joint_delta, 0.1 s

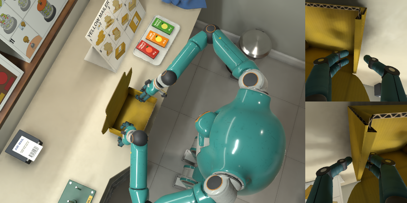R joints 69 57 -69 118 47 -64 -8, 492 -109 865, 47 23 -85, -6 97 23, 19, tips 0 -18 143, 12 18 145, -12 18 145. L joints 54 46 -42 116 48 -88 -23, 490 121 888, 41 -17 -90, 0 98 -18, 36, tips 0 27 145, 12 -26 146, -12 -26 146. Torso joints 473. Base. Camera 337 452 2390, 5 -34 -94, -92 -37 9

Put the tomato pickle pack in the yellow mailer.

R513492503500516468518510t500495502i500504502m500505502 L542493507481560445496508t500504500i500496500m500496500 B500500500
